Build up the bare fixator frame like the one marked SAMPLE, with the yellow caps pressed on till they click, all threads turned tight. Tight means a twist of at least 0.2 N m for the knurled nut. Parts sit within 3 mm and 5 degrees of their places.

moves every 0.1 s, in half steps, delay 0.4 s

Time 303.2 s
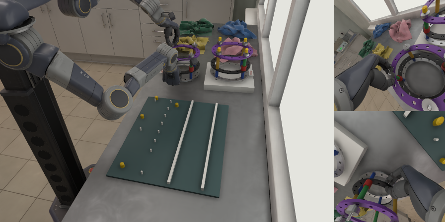C538 R504646508519531593494595470000t515539623i524553625m506553626r490543556l478542551e451612406 L498624545500600500430500429018t515470624i523438625m506437624r490460563l479460557e429555584

L498500496500546500500t497469486i497517493m499513494r500499497l500500498
L497500497500546500500m499513494l500499498
L496502500500546500500t495470487i497515494m500514493r500499498
L496500502500546500500e471492504
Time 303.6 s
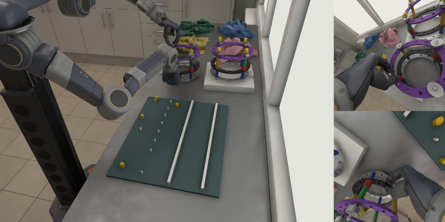C538 R504646508519531593494595470000t515539623i524553625m506553626r490543556l478542551e451612406 L498624545500600500411500455016t520469624i524438625m506438624r490460559l479459554e420554587

L496500502500536500500t493472488r499498499l500499499
L497500499500518500500
L497500499t490472487
hold
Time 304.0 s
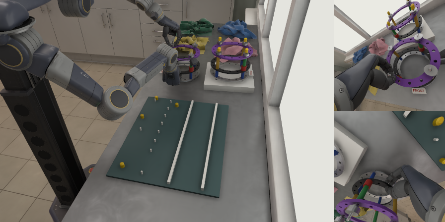C538 R504646508519531593494595470000t515539623i524553625m506553626r490543556l478542551e451612406 L498625545500600500401500488013t522467623i523440624m505438624r490459557l478459552e411552589

Lt489472487
Lt495486495i499508498m500508497
Lt501500500i500501500m500501500
Lt500501500i500499500m500499500
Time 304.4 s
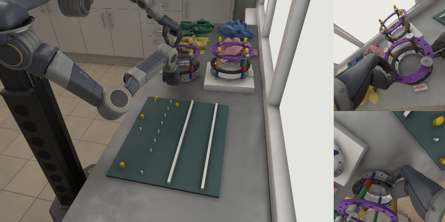C538 R504646508519531593494595470000t515539623i524553625m506553626r490543556l478542551e451612406 L498625545500600500400500504013t523467623i523439624m506438624r490457556l478458551e409551589

Rt501525488 Lt499502500i500498500m500497500
Lt498503500i500497500m500496500
Lt496506500i500495500m500495500r500501502l500501501
Lt493507501i500494500m500495500r501503503l501502505
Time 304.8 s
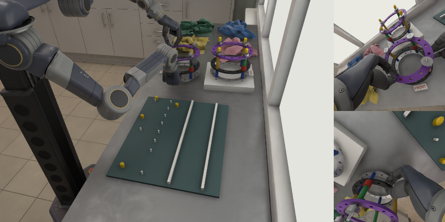C538 R504646508519531593494595470000t515539623i524553625m506553626r490543556l478542551e451612406 L498625545500600500400500504016t524468623i523438625m506437625r490457556l478458551e409551589

Lt493505501i500496500m500498500r500502506l500501503
Lt495502501m500499501r500501504l501502505
Ll500500503
Lr500500502l500500502
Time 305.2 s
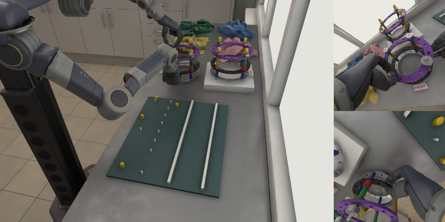C538 R504646508519531593494595470000t515539623i524553625m506553626r490543556l478542551e451612406 L498625545500600500400500504025t522473623i523434625m506432625r490458557l478458551e409551589

Lr500500502l500500502
Lr500500502
Lt499502500i501497501m500498500r500500502
L497498499500498500500r500500502l501500501
L497496499500494500500i500498500r500500502
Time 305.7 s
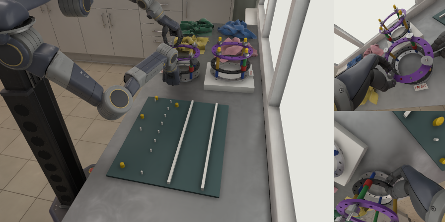C538 R504646508519531593494595470000t515539623i524553625m506553626r490543556l478542551e451612406 L498625545500600500400500504031t516476625i523431625m506430626r490460562l478460557e409551589

L498494496499492498500l501501501
L498494496499484498500r500500501e510494498
L497492499500472500500
L497494497501452502500
L498498496501428502500
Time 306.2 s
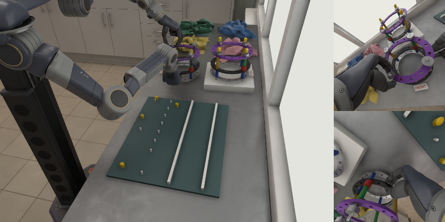C538 R504646508519531593494595470000t515539623i524553625m506553626r490543556l478542551e451612406 L498625545500600500400500502034t515478625i524428626m506429626r490460565l479460559e409551589

L499500498502422499500e577506482
L498502496501438497500
L497502497500460500500
L497500499500482500500
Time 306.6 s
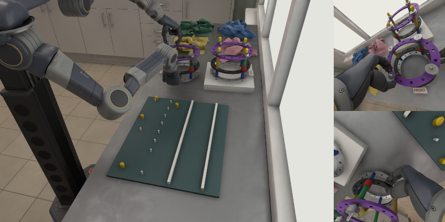C538 R504646508519531593494595470000t515539623i524553625m506553626r490543556l478542551e451612406 L498624545500600499402500480035t515478625i523428625m506429626r490460566l479461560e413551588

hold
hold
L495500498501500502500
L492500497
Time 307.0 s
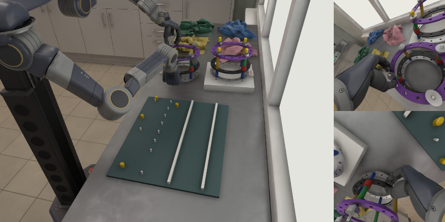C538 R504646508519531593494595470000t515539623i524553625m506553626r490543556l478542551e451612406 L498624545500600500421500438035t515478625i523428625m506429626r490460566l479461560e425553585

L495498498500500500500
hold
hold
hold
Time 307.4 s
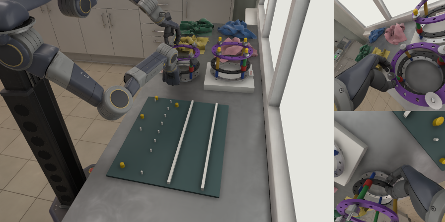C538 R504646508519531593494595470000t515539623i524553625m506553626r490543556l478542551e451612406 L498624545500600500423500437035t515478625i523428625m506429626r490460566l479461560e426553585

Lt500494500i500505500m500506500
hold
Rt502525489i497491496 Lt500494500i500505500m500506500
Lt500495500i500505500m500506500
Lt500499500i500505500m500506500
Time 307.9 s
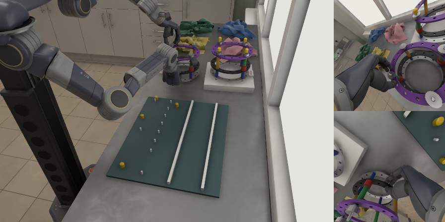C538 R504646508519531593494595470000t515539623i524553625m506553626r490543556l478542551e451612406 L498624545500600500423500437034t515478625i523429625m506429626r490460566l479461560e426553585

Li500505500m500503500
Lt500500499i500505500m500500499
L497500497t501491498i500502499m500505498
Lt502477493i499508497m500511495r500500498l500500498
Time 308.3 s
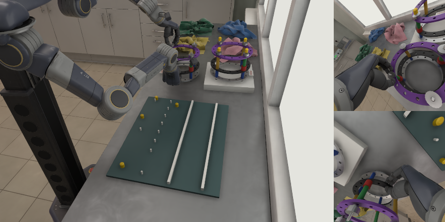C538 R504646508519531593494595470000t515539623i523554625m506553626r490543556l478542551e451612406 L498624545500600500423500437021t515472625i523435625m506436626r490460566l479461560e426553585

Lt503472490i498510495m500514494r500500497
L497498497500510500500t503474491i498511496l501500497
L499500498500528500500r500500497
L499500498500542500500r500500497l501499497e460496513
L497500497499546498500t501475491
L498502496499546498500t499472489i498513496m499514494r500500497l500500498e458494509
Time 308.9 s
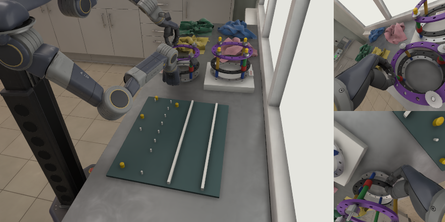C538 R504646508519531593494595470000t515539623i523554625m506553626r490543556l478542551e451612406 L498624545500600500423500437017t515470624i524439625m506438625r490460564l479461558e426553585

L498500494500546500500t497469487i498515494m499514493l500500498
L498500494500546500500t496466485i498517493m499515493r500499497l500500498
L498502494500548500500i497518493l500499498
L498500494500538500500t494467485
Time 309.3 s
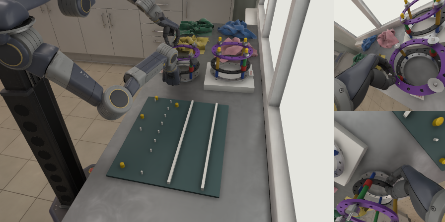C538 R504646508519531593494595470000t515539623i523554625m506553626r490543556l478542551e451612406 L498625545500600500409500460016t520470624i524438625m506439625r490460561l479460555e418552587

Lr500499499l500499499e496492500
Lt492468485l500499499
hold
Lt491468485r499499499l500499499
